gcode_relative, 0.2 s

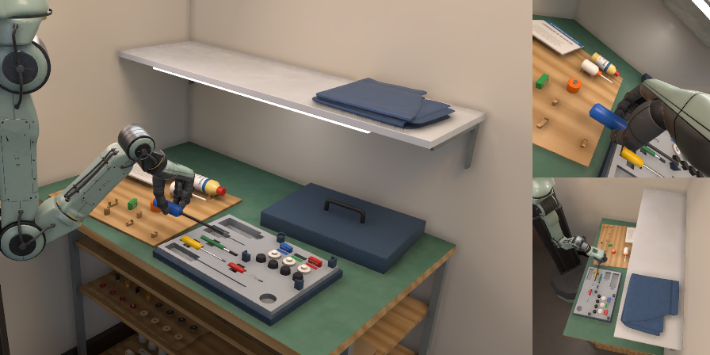R 386 183 906, 3 5 -100, 69 72 6, 26, tips 20 33 148, 31 78 150, 9 78 150, -14 52 67. Base. Camera 467 -1253 1625, 11 91 -40, 99 -9 6

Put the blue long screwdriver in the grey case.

G91 G1 X14.4 Y-35.9 Z0.7 A0.1 B-0.1 C-0.4 S11.6
